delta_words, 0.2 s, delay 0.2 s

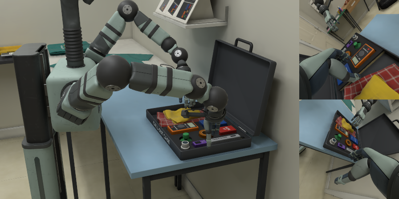R 179 547 1030, 0 100 1, 20 -1 98, 75, tips 13 -5 104, 17 83 105, 3 83 106, -11 84 102. L 127 564 1376, -5 100 -3, -32 1 95, 52, tips 12 -7 105, 18 -72 105, 3 -72 105, -10 -72 102. Base. Camera 1484, -1 37 93, 100 2 0

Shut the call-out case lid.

R right 0 tipaway 0t500500500i500500500m500500500r500500500 L left 56 up 3 away 74 tipaway 0 open 1t500500500i500500500m500500500r500500500 B500500500
